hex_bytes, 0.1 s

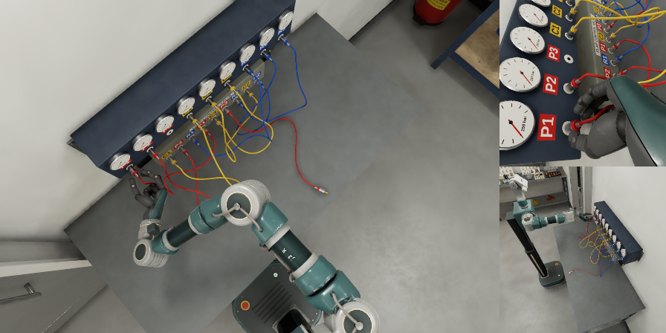R -324 991 194, -68 0 73, 67 41 62, 24, tips 15 27 124, 24 66 125, 7 66 125, -10 40 66, -21 39 59. Base. Camera 1322, 0 97 22, 100 0 0

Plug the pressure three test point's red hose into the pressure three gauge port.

86E7EA753800800800BE9800800800800800800800800800800800800800800800800800800
